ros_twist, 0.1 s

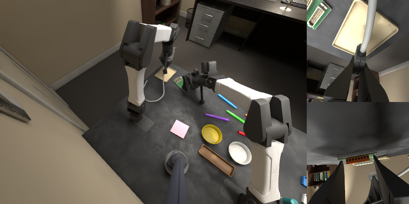R 413 194 22, 21 74 -64, -96 27 0, 58. L 423 369 75, 36 13 -92, -38 92 -2, 14. Camera -107 43 631, 41 33 -85, 63 -77 0

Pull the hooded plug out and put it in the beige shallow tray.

right_twist: {linear: {x: -0.028, y: -0.047, z: 0.012}, angular: {x: -0.09, y: 0.09, z: -0.01}}
right_gripper: {position: 0.058}
left_twist: {linear: {x: 0.021, y: 0.011, z: -0.064}, angular: {x: -0.03, y: 0.05, z: 0.06}}
left_gripper: {position: 0.009}
